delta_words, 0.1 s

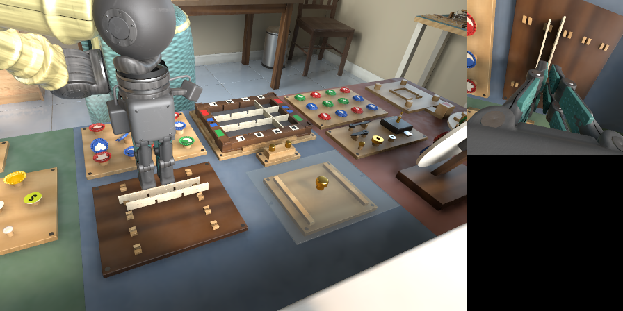R -102 319 355, 0 100 1, 42 1 -91, 6. Camera 381, 4 61 79, 100 -7 0

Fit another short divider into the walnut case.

R left 2 up 1 near 2 tipaway 0 open 2
